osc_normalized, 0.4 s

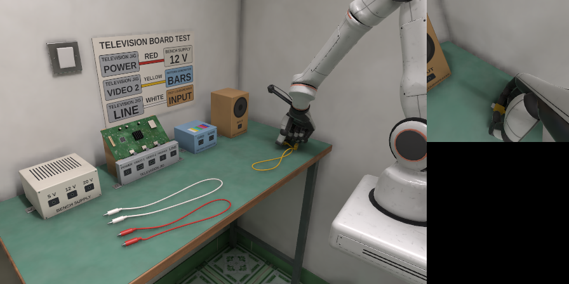R 516 -229 0, 26 21 -94, 3 -98 -21, 5, tips 25 48 154, 25 86 155, 9 62 97, -14 58 86, -31 57 78. Base. Camera 45 789 508, 57 -71 -41, -78 -63 0

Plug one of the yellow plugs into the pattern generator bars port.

[0.000, 0.069, -0.012, 0.082, 0.011, -0.009, 1.00, -0.005, 0.007, -0.002, 0.006, -0.009, -0.004, 0.000, 0.008, -0.021, -0.006, 0.006, -0.016, -0.001, 0.005, -0.023, 0.000, 0.000, 0.000]
